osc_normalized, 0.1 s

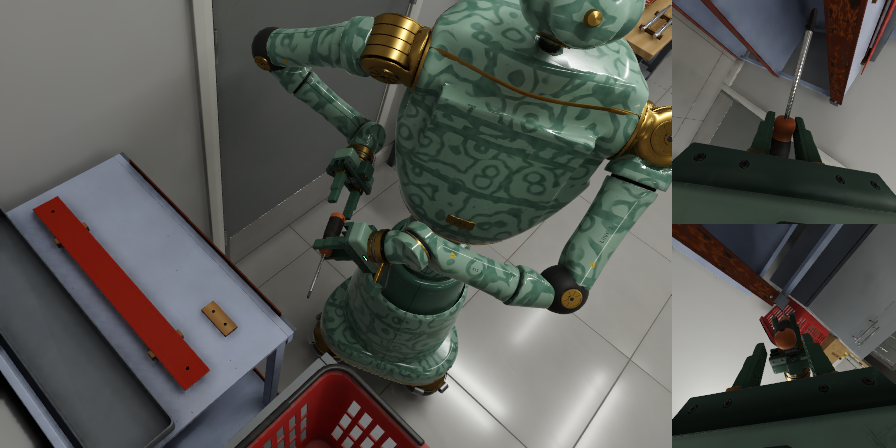R 178 -250 934, 100 3 -8, -8 61 -79, 51. L 289 -248 922, -2 -80 -60, 7 -60 80, 26. Base. Camera 870 -167 1838, -58 -7 -81, -31 94 14

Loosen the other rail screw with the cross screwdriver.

[-0.013, 0.000, -0.002, 0.000, 0.000, 0.000, 0.08, 0.004, 0.077, 0.054, 0.000, 0.000, 0.000, 1.00, 0.000, 0.000, 0.000]
